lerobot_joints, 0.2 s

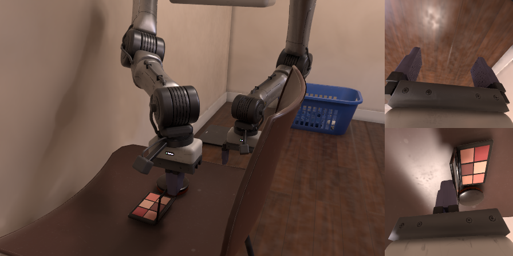R joints 37 -12 -43 52 18 -87 41, 528 70 533, 0 1 -100, -1 -100 -1, 0. L joints -29 1 -16 110 -7 -82 16, 190 144 431, 0 0 -100, 0 -100 0, 94. Torso joints 246. Camera 1054 296 904, -87 -32 -39, -35 93 3
{"right_j1.pos": 37.3, "right_j2.pos": -11.8, "right_j3.pos": -43.3, "right_j4.pos": 52.1, "right_j5.pos": 17.6, "right_j6.pos": -87.4, "right_j7.pos": 41.3, "right_grip.pos": 0, "left_j1.pos": -28.9, "left_j2.pos": 1.1, "left_j3.pos": -16.1, "left_j4.pos": 109.8, "left_j5.pos": -6.8, "left_j6.pos": -81.7, "left_j7.pos": 15.6, "left_grip.pos": 100, "t1.pos": 245.9}

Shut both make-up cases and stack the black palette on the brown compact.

{"right_j1.pos": 35.6, "right_j2.pos": -8.7, "right_j3.pos": -42.7, "right_j4.pos": 56.4, "right_j5.pos": 18.1, "right_j6.pos": -88.7, "right_j7.pos": 40.2, "right_grip.pos": 0, "left_j1.pos": -28.9, "left_j2.pos": 1.1, "left_j3.pos": -16.1, "left_j4.pos": 109.8, "left_j5.pos": -6.8, "left_j6.pos": -81.7, "left_j7.pos": 15.6, "left_grip.pos": 100, "t1.pos": 245.9}
